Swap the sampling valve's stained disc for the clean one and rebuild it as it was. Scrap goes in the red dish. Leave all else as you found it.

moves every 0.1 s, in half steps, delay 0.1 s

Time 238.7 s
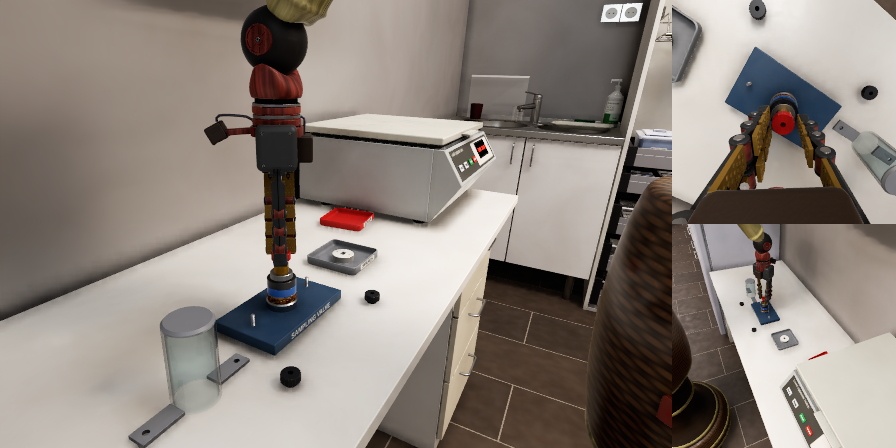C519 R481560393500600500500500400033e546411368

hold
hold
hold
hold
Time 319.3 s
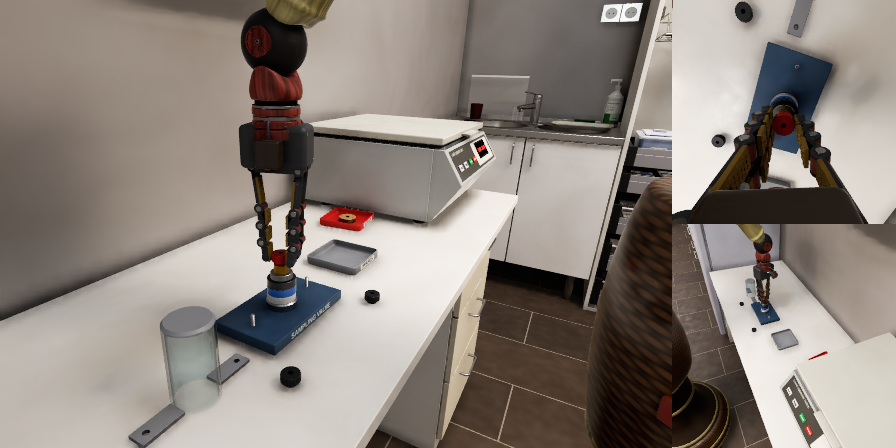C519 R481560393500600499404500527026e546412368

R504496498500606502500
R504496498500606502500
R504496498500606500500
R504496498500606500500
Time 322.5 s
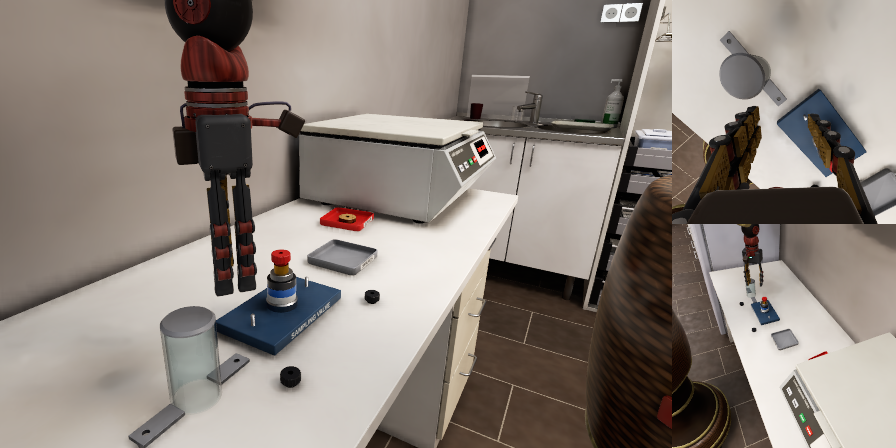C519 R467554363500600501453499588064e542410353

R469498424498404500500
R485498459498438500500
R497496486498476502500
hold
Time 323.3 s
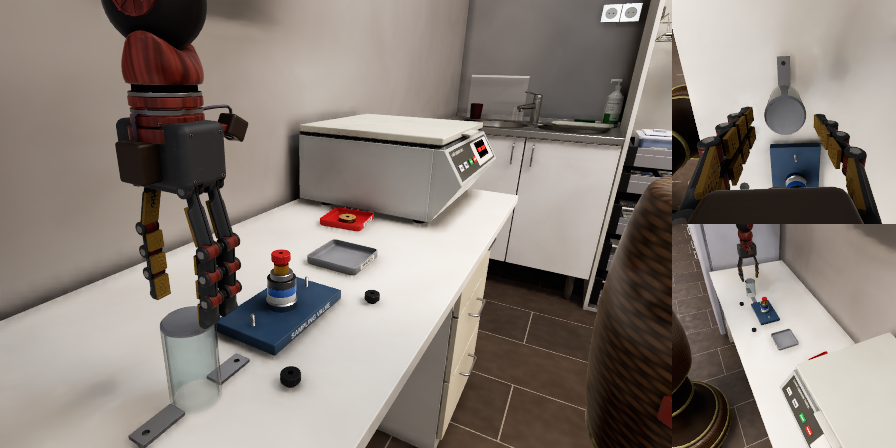C519 R461555349500600500413500550074e539412344

R498514498
R500528498
R502538498500502500476
R502542498
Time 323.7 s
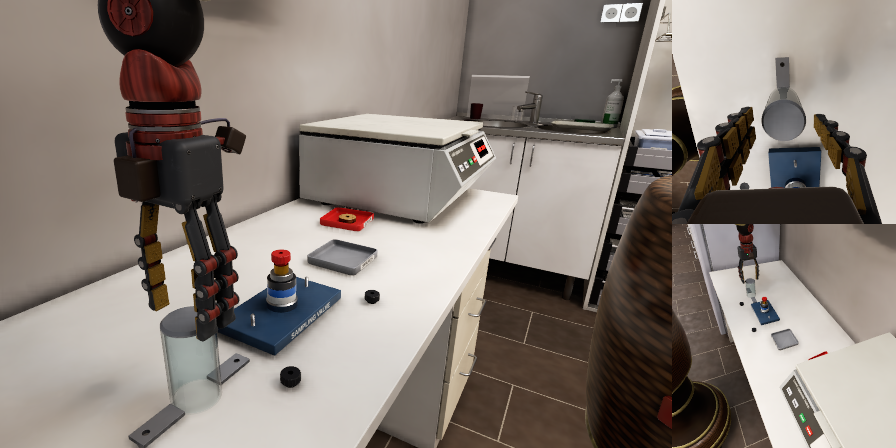C519 R461559349500600500413500550074e537415344

R502538498
R504522500
R504506500
hold
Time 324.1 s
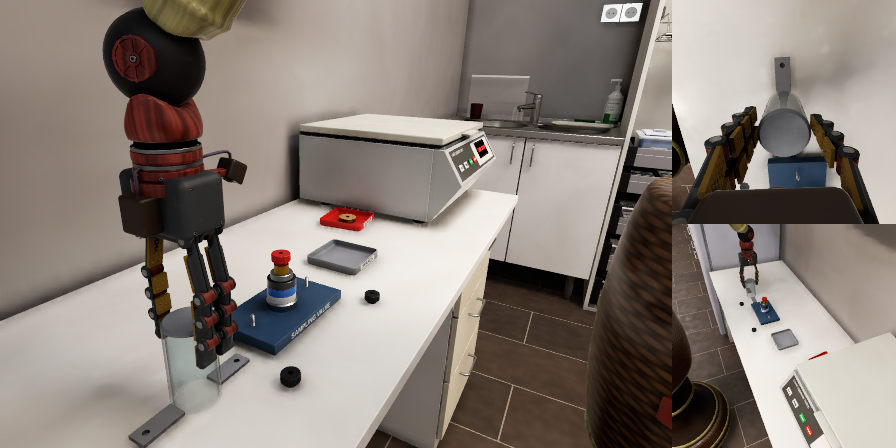C519 R461566349500600500414500551062e534420345

hold
hold
hold
R502492500
R502482500
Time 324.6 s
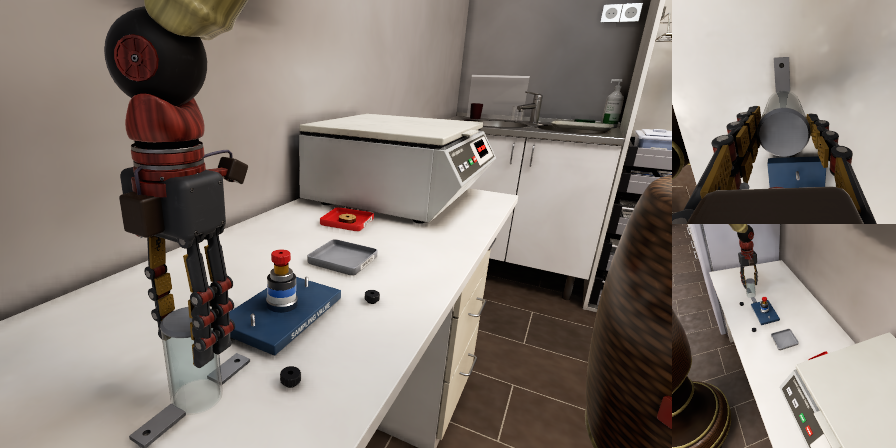C519 R461566349500600500414500551056e534420345

R507450510
R513418523
R525398549
R539398574
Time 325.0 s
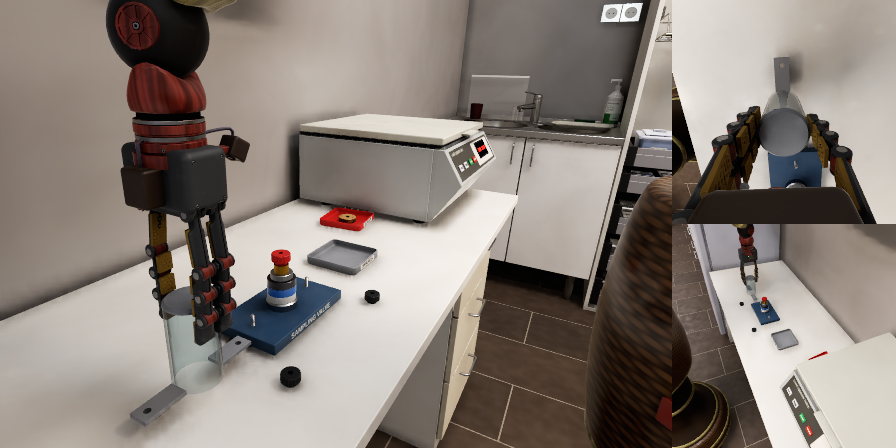C519 R462558351499600500414500551056e538414346

R544408593
R549422605502500498500
R551438613
R553452613
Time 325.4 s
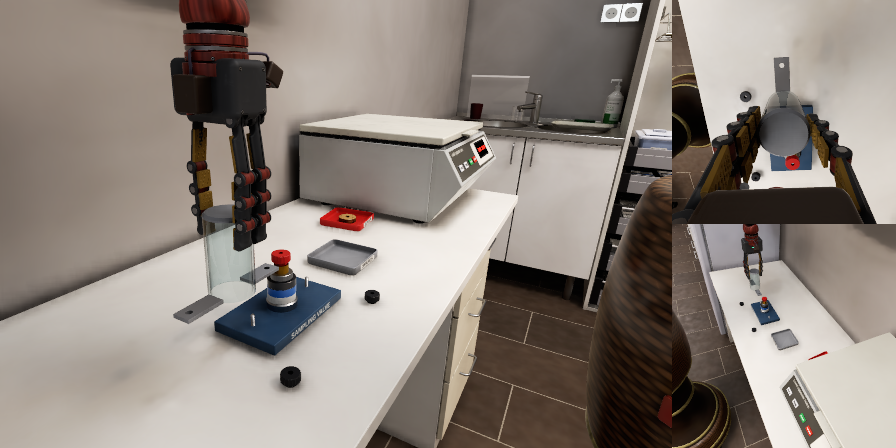C519 R470539369499600499414500551056e550401354

R551478605
R544506587
R527520550
R509520517
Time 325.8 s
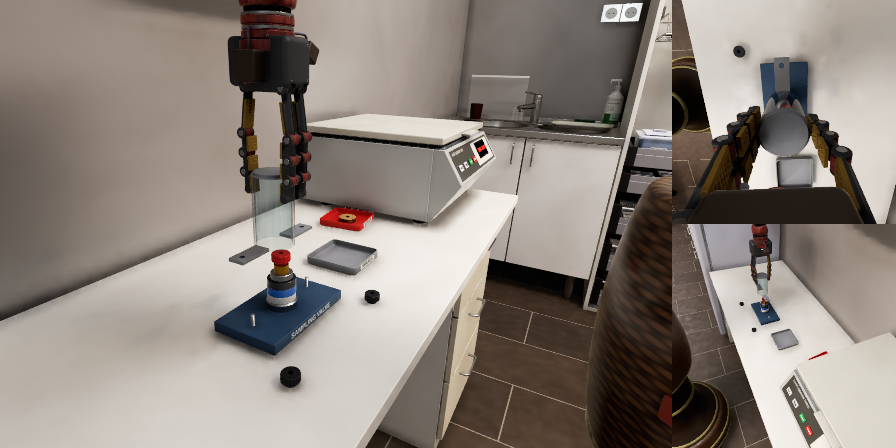C519 R480535390500600499414500551056e556398363

R502510500
hold
R504496500
hold
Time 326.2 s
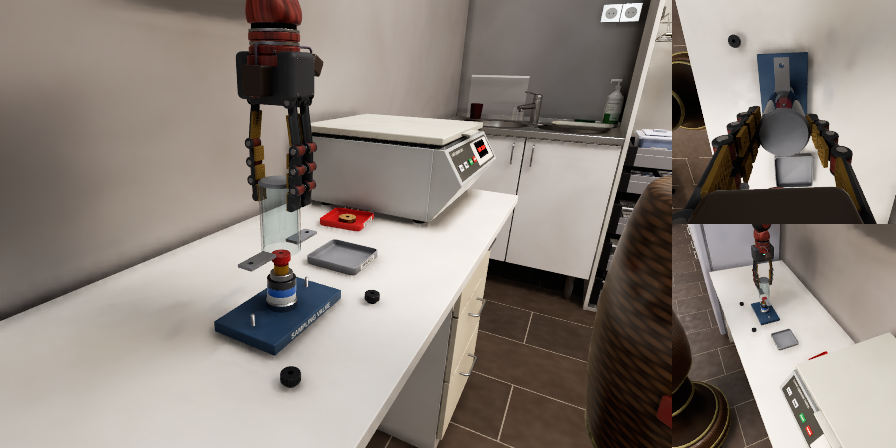C519 R481538392500600500414500551056e555399364

hold
hold
R502496500
hold
hold
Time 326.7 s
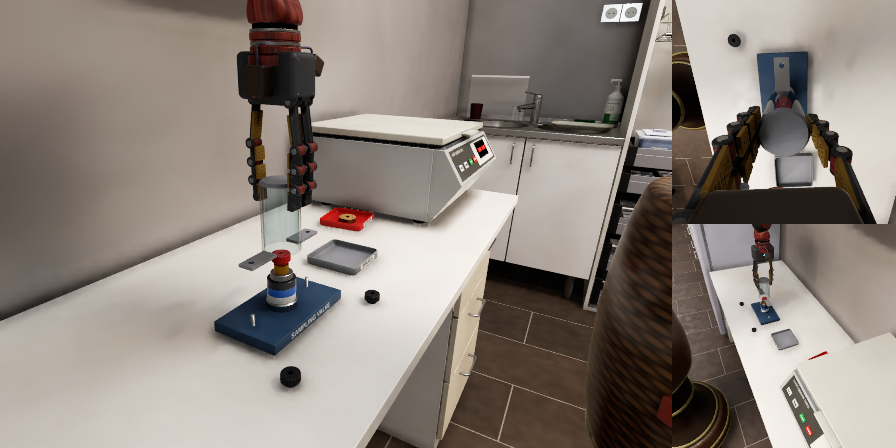C519 R481538393500600500414500551056e555399364

R502516498
R500536498
R502550496
R500548498
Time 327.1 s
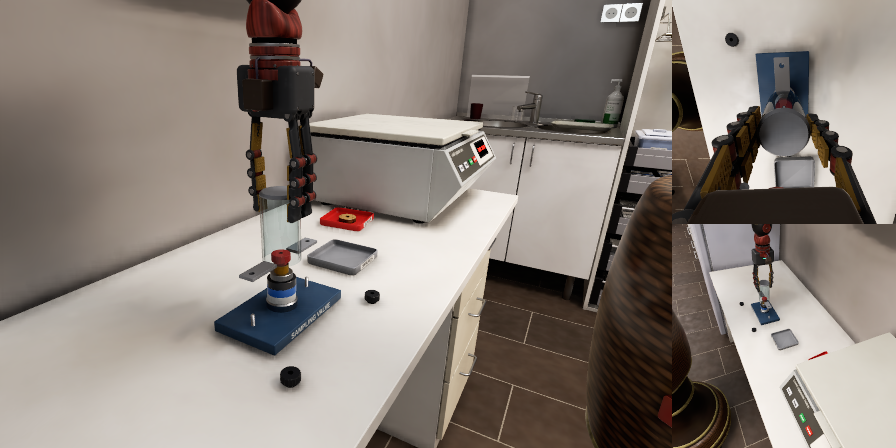C519 R481543393500600500414500551056e553401365

R504546498
R504540500
R504530500
R502518500
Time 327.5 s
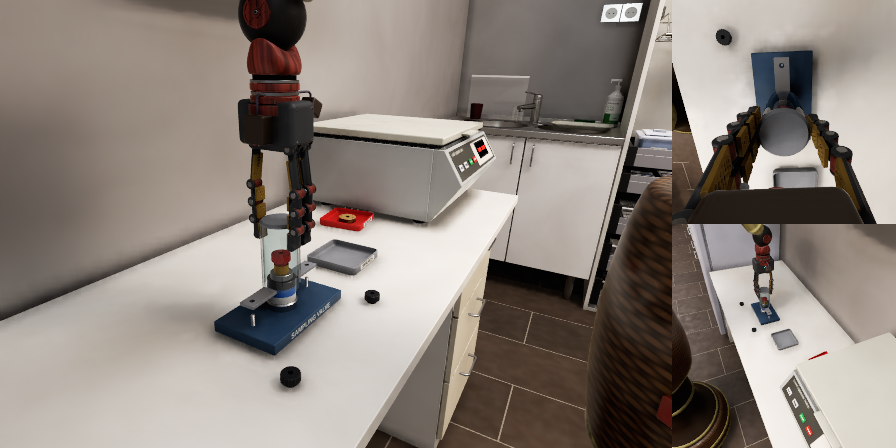C519 R481554393500600500414500551056e549407367

hold
R502498498
hold
hold
R504498500
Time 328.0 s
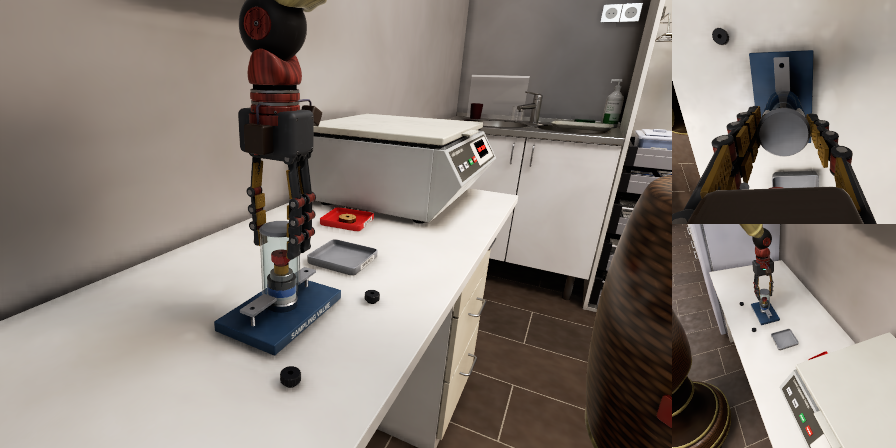C519 R481555393500600500414500551056e548409367

R504504500498500500500
R504514500
R502520498
R502522498
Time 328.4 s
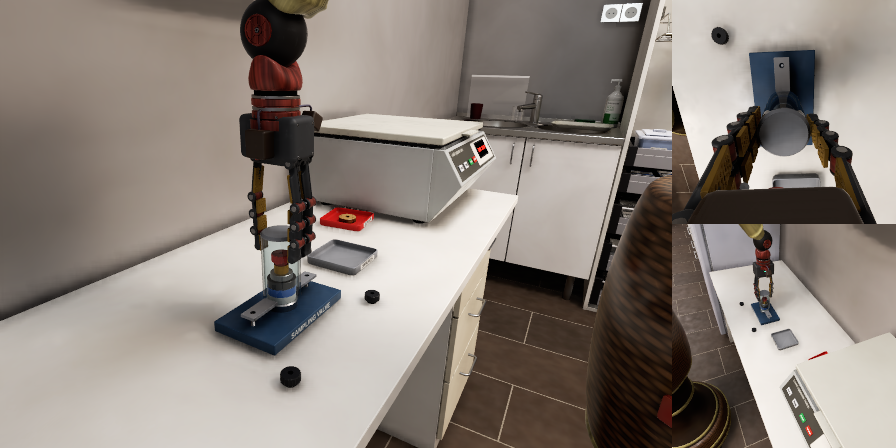C519 R481558393500600499414501551056e547410368

R502518498
R504510500
hold
hold
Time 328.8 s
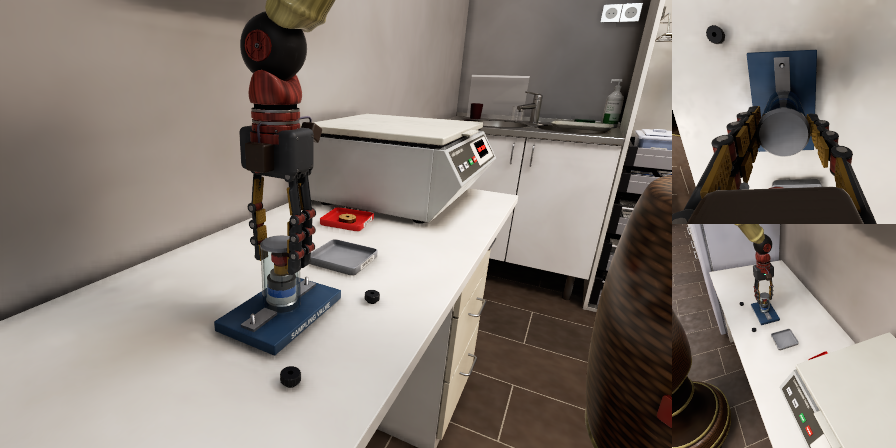C519 R481561393500600499414500551056e545412368

R502496500
hold
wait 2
R504496498500500500515
hold
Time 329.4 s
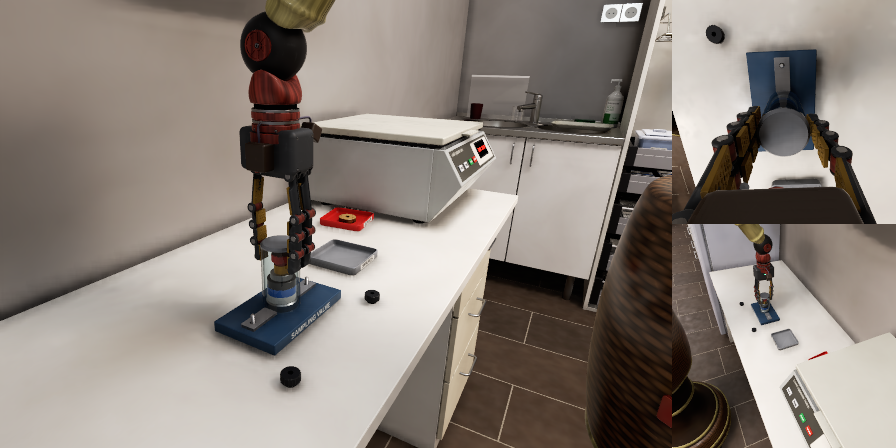C519 R481561393500600499414500551056e545412368

hold
hold
hold
hold
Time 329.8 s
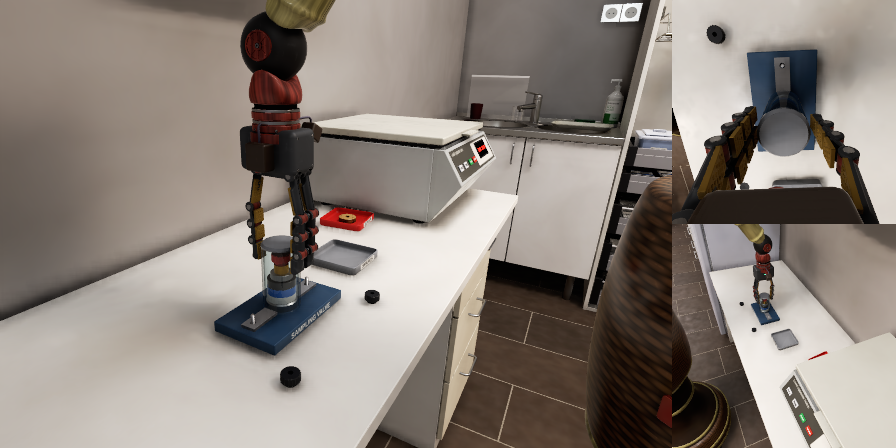C519 R481561393500600499414501551070e545412368

hold
hold
R502480500
R504462500
R504448500
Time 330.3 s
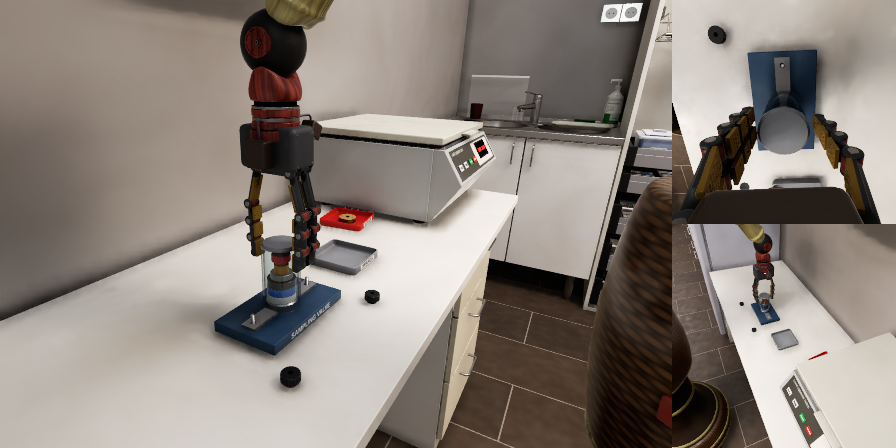C519 R481559393500600499414501551071e546412368

R505448492500494500465
R510456461500464500500
R515470423500432500500
R523500390500414500500
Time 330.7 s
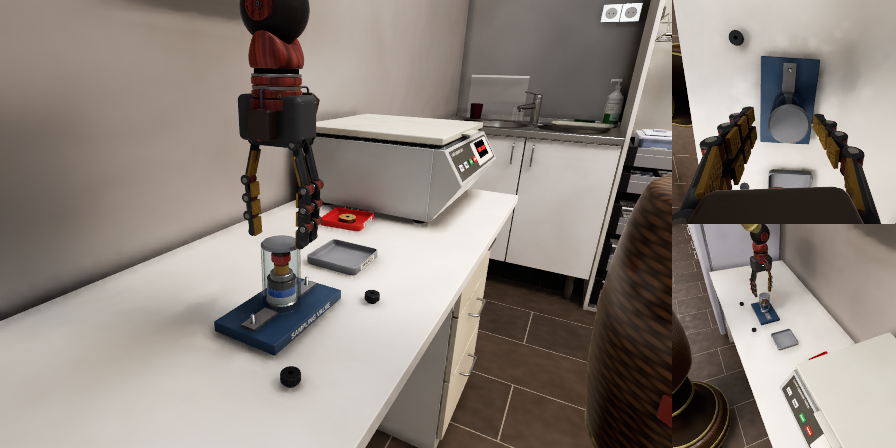C519 R482550388500600499406500535071e550405365

R526530376500412500500
R525562380500412500500
R522582396498412500500
R518596429498412500500
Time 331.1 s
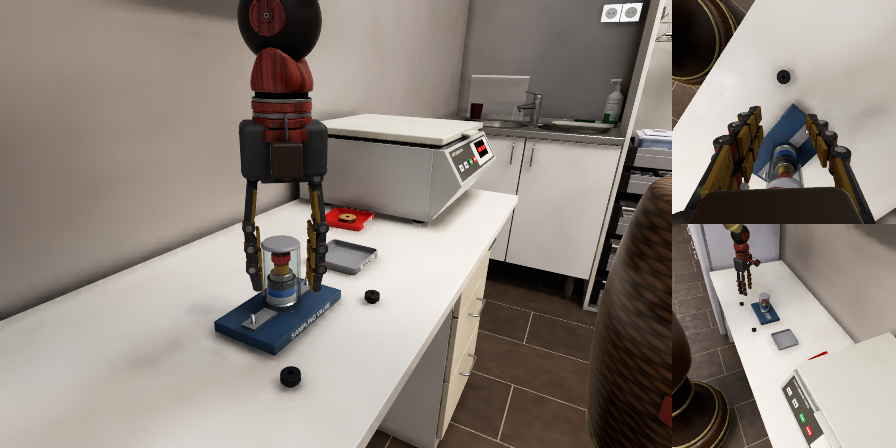C519 R486558363500600501404500472050e550404353

R511598457498418500500
R507570482498448500500
R504538494
R500510500500498502500
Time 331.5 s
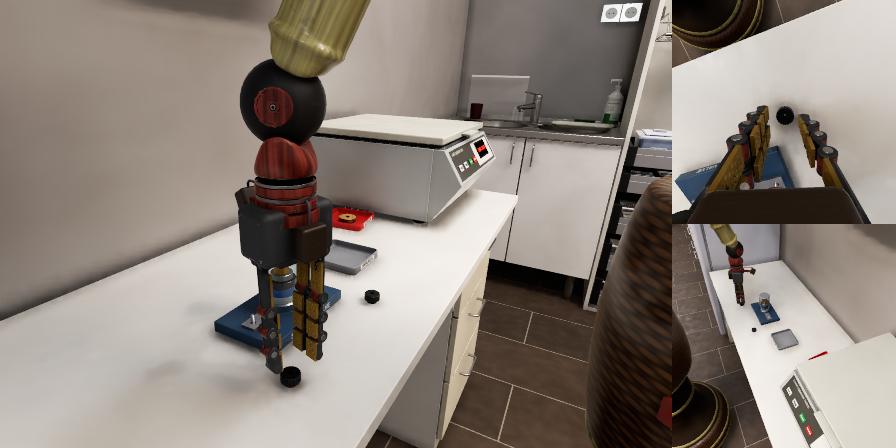C519 R488576355501600500427501431036e541415349

hold
R502496500
hold
R502498500
R502504500
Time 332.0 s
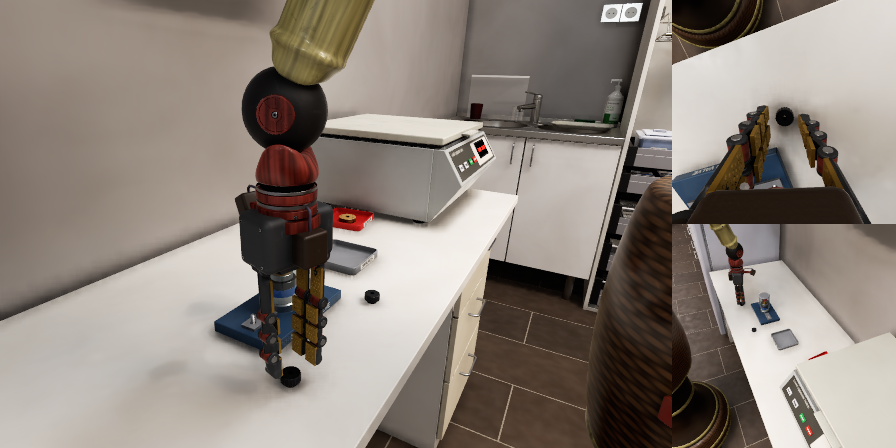C519 R488577355501600500427500431036e541417349

R502514498498500502482
R504524498
R502528500
R502518500
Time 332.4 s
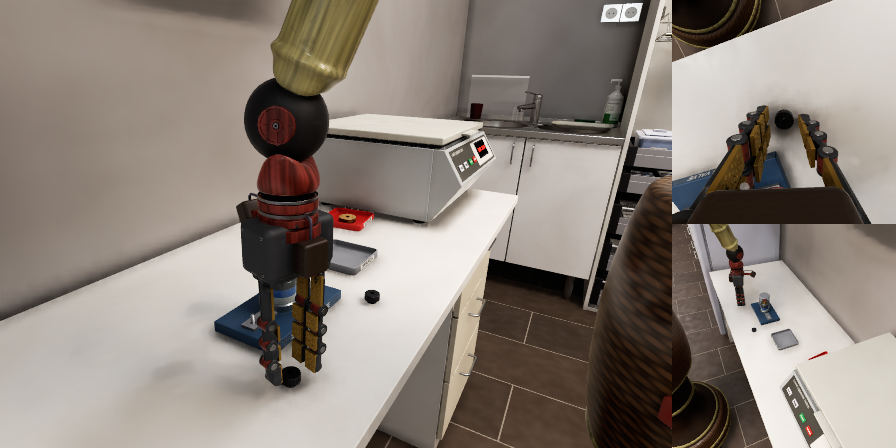C519 R488580355500600499427499431036e539419349

hold
hold
hold
hold
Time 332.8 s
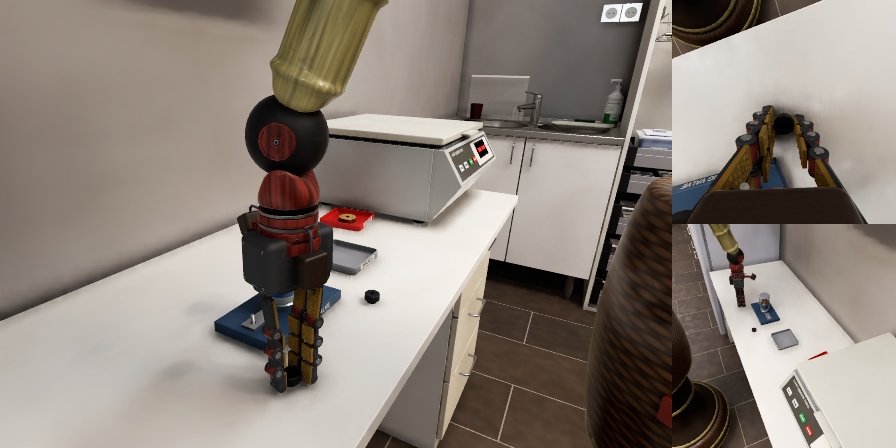C519 R488583355500600499427499431023e538421349

R502498500502500500495
hold
R502496498
hold
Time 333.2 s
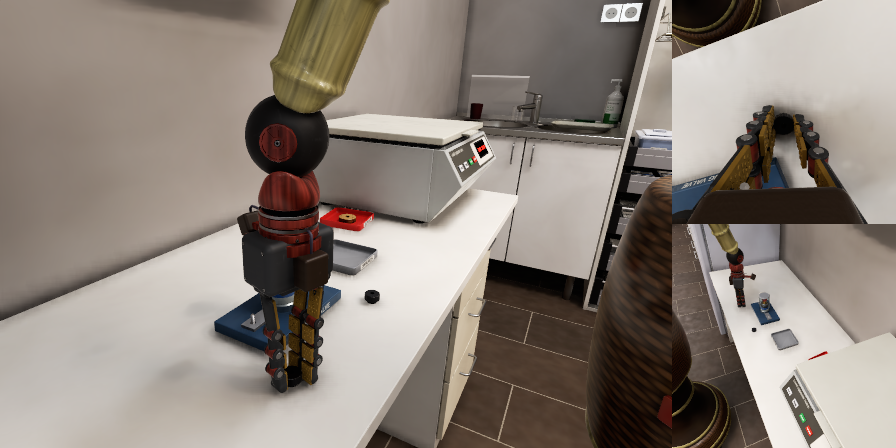C519 R488583355500600500427500431023e538421349

hold
hold
R502492500
R500484504500498500500
R487460519500488500500
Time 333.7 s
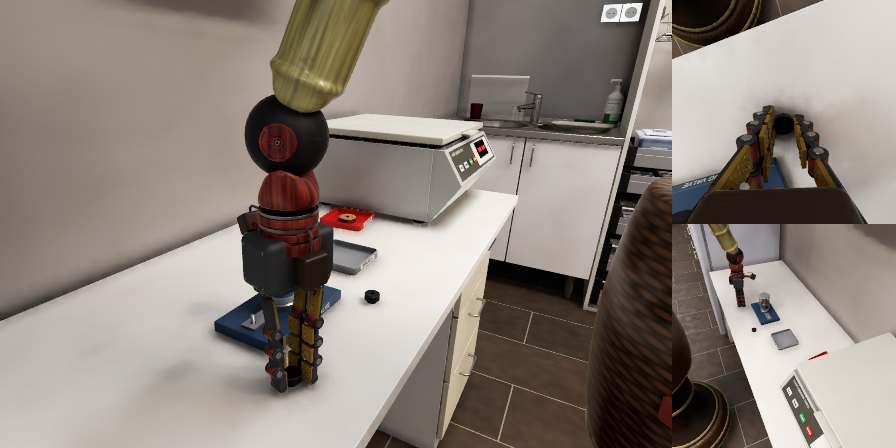C519 R488583355500600500427500431023e538421349

R473442542500478500500
R450448573500472500500
R438470596500470498500
R441484590500470498500
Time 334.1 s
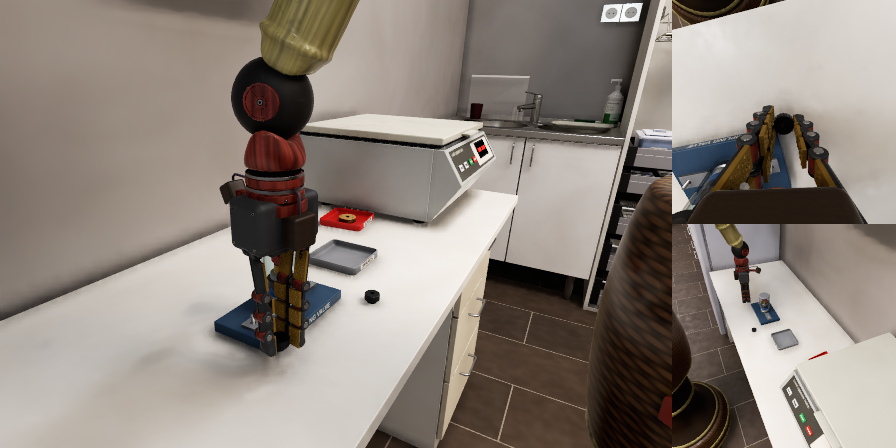C519 R482574364500600500437500422023e540417354

R454488567500472502500
R480490533502482502500
R497492508
hold
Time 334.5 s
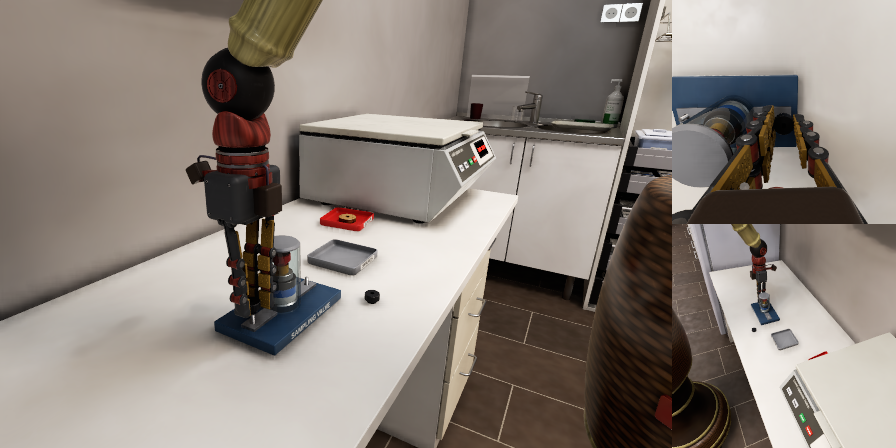C519 R472572378501600499453499412023e537421362

hold
R504500500
R504504502
R504510502
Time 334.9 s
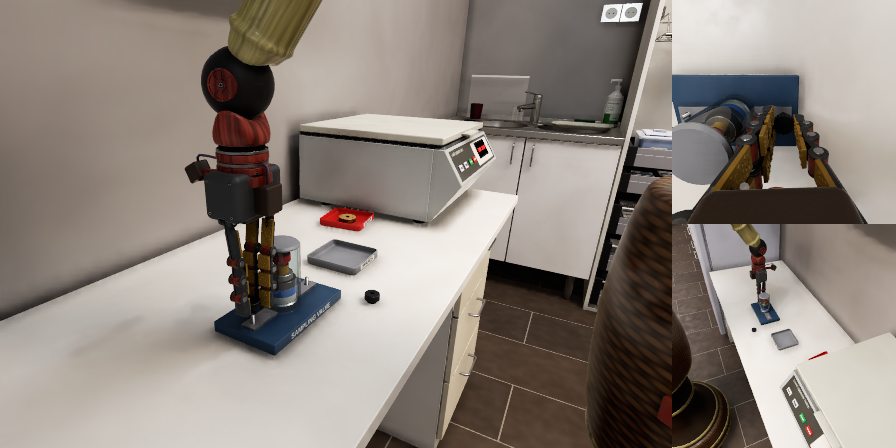C519 R472572378500600500453500412023e537421361

R504514500
R502514498500500502500
R504510498
R504504500
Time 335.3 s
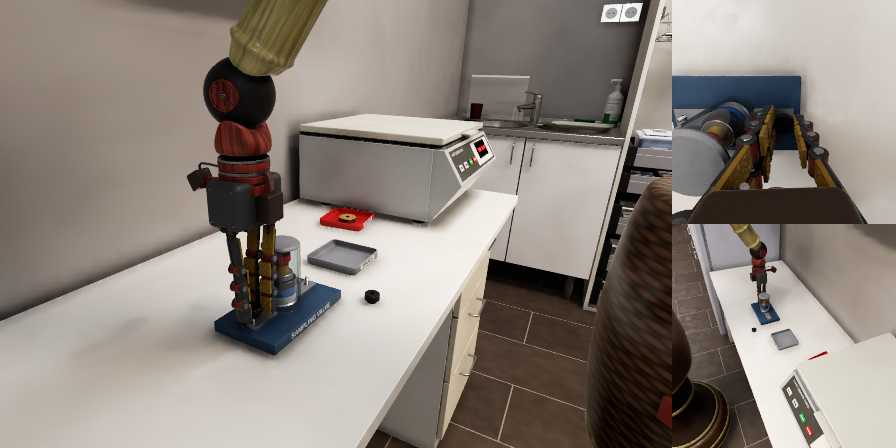C519 R472575378500600500453500412023e536423362

hold
hold
R504496500500550500500
R504496500500600500500
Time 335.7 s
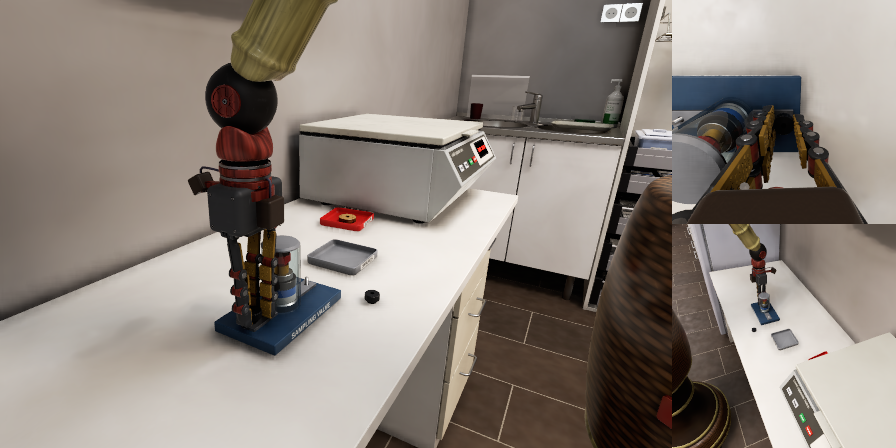C519 R472576378500600500453499412023e536423362

R504498500500622500500
R504498500500624500500
R504498498500624500500
R504498498500624500500
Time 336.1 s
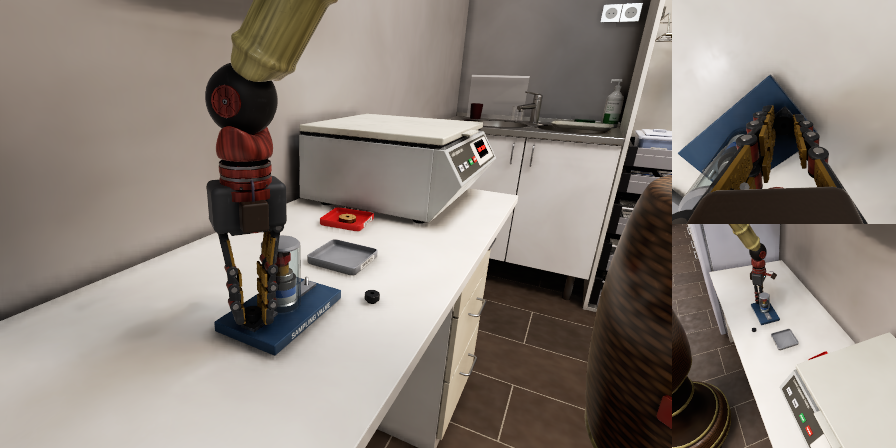C519 R472576378500600500404500471023e536423362

R504498498500624500500
R504498498500624500500
R504498498500624500500
R504498498500624500500
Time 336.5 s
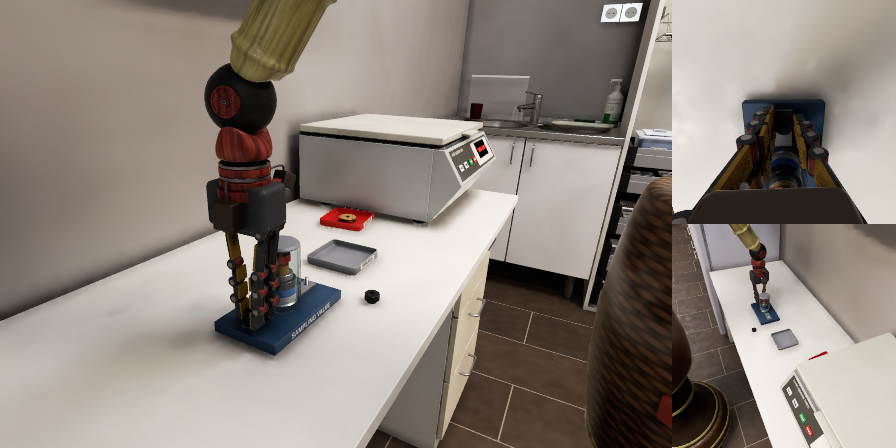C519 R473576378500600500418500557023e536424362

R504498498500624502500
R504498498500624502500
R502498498500624500500
R502498498500624500500
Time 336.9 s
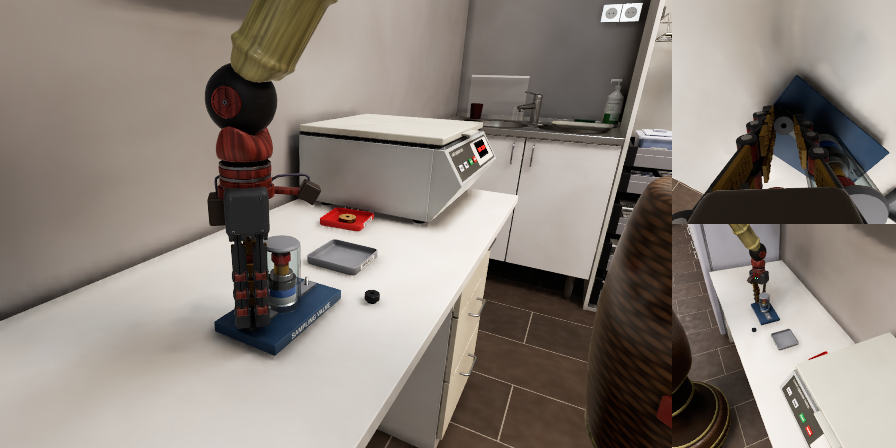C519 R473576378500600500493500600023e536424362

R502498498500624500500
R502498498500624502500
R502498500500624502500
R502498500500624502500
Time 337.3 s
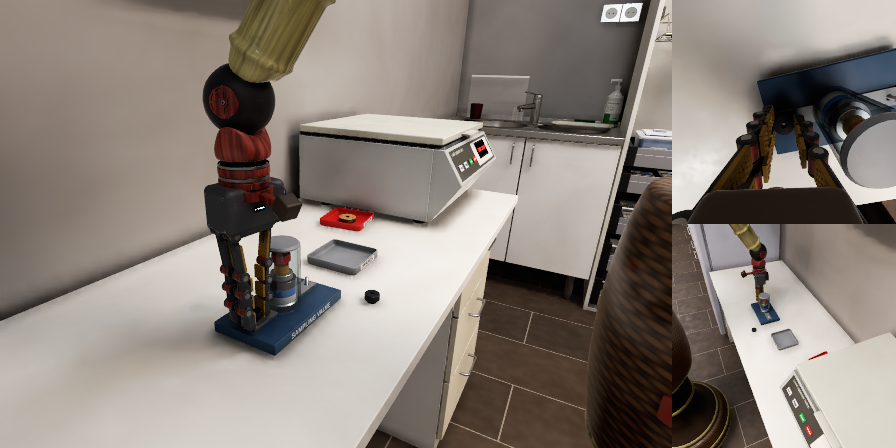C519 R473576378501600500573499568023e535424362

R502498500500624502500
R502498498502624502500
R502498498502624502500
R502498500504624502500
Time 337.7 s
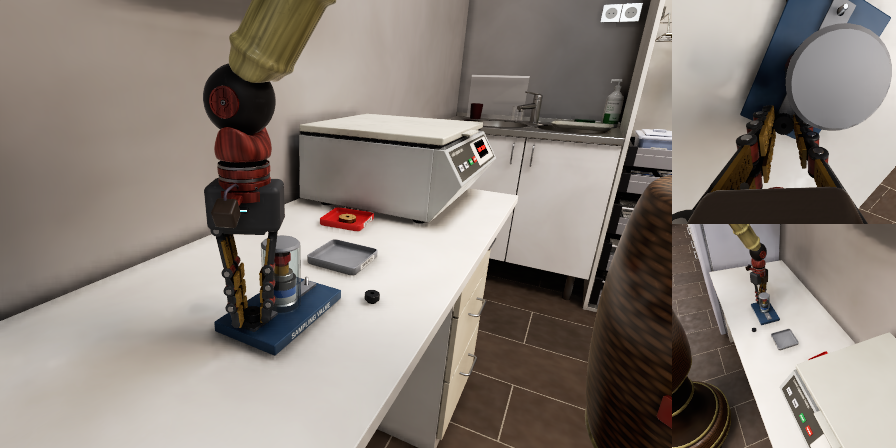C519 R473576378501600500599499485023e535424362

R502498500504624502500
R502498500504624502510
R502498500502624504508
R502498500502616504500
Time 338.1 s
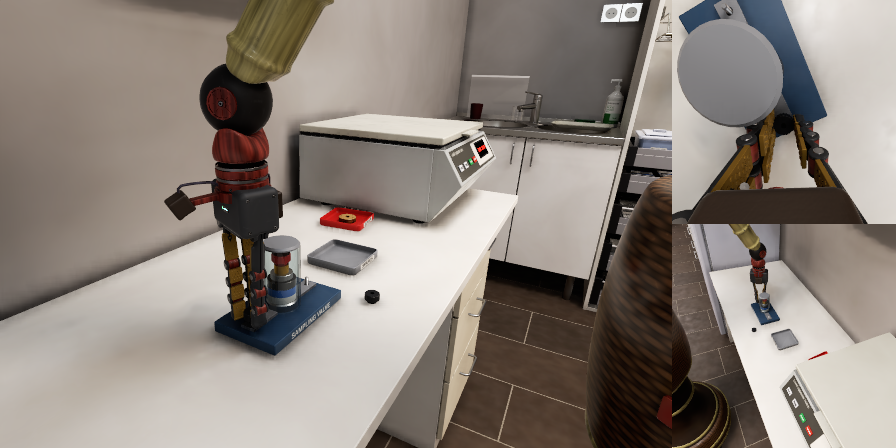C519 R473576378502600501551500414023e535424361

R502496500502574502500
hold
R502496500502504502500
hold
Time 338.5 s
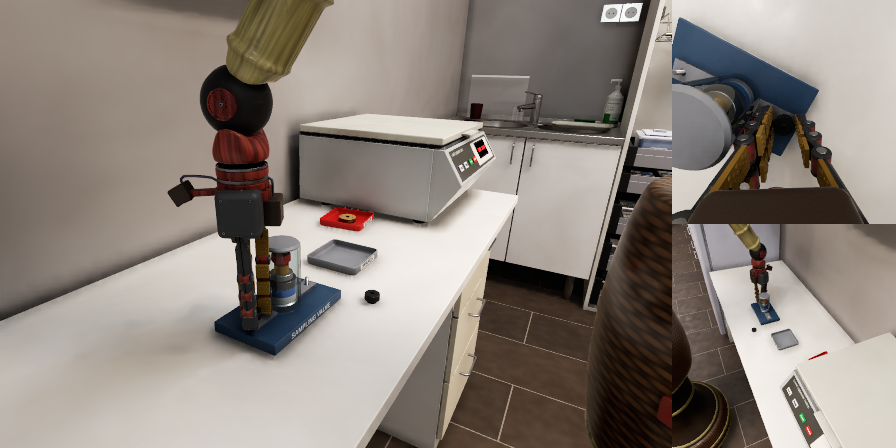C519 R473577378502600501498501400030e535424361

hold
hold
hold
R502496498500450498500
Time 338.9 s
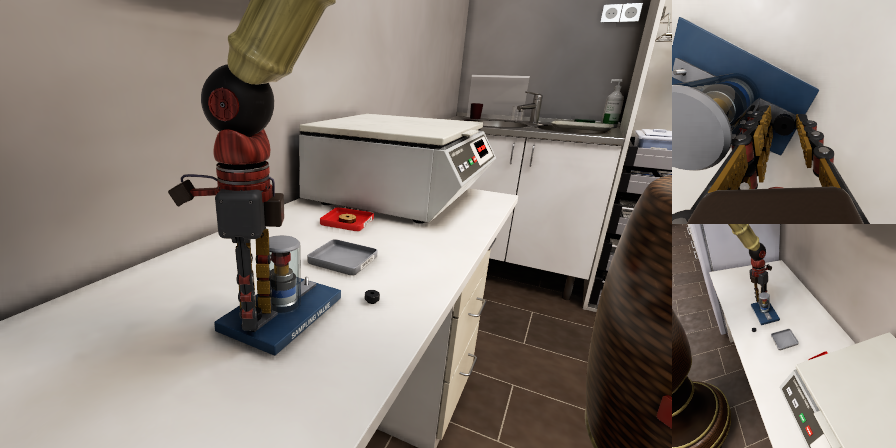C519 R473577378501600502498502400031e535424361

R502496498500400496500
R502496498498378496500
R502496500498378498500
R502496500498378498500
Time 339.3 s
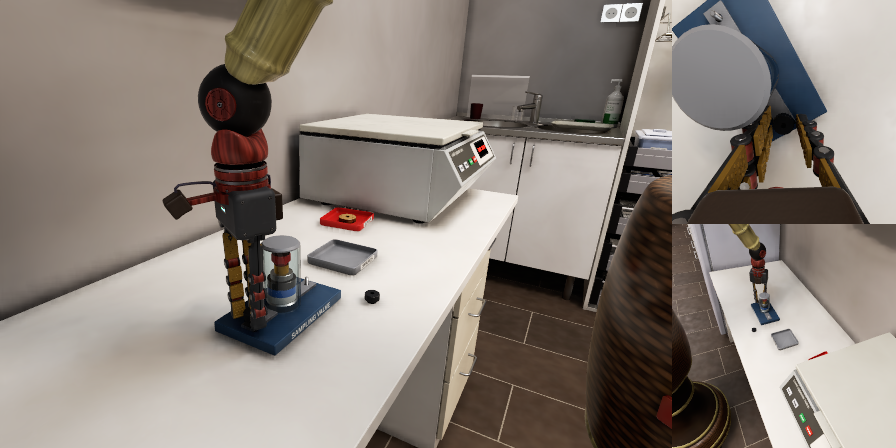C519 R472577378502600502561500421031e535424361

R504494500498376496500
R504496500500376496500
R502496500500376498500
R502496498498376496500
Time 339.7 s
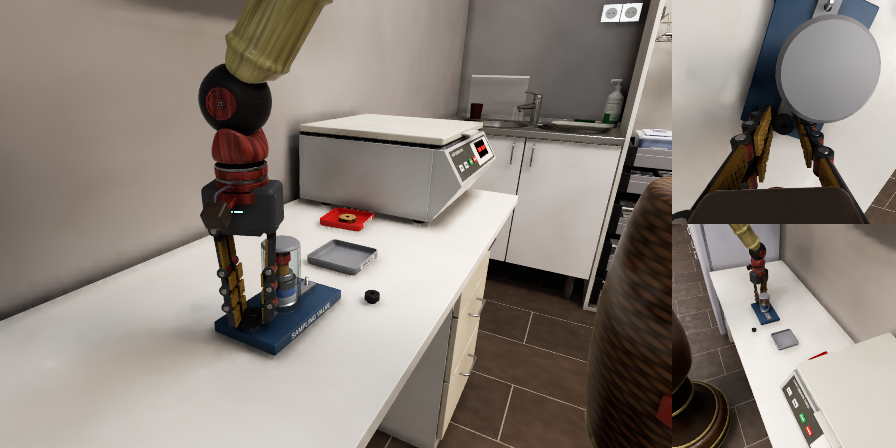C519 R473577378502600502600498497031e535424361

R502494498498376496500
R502496500498376496500
R502496500498376498500
R502496500498376498500
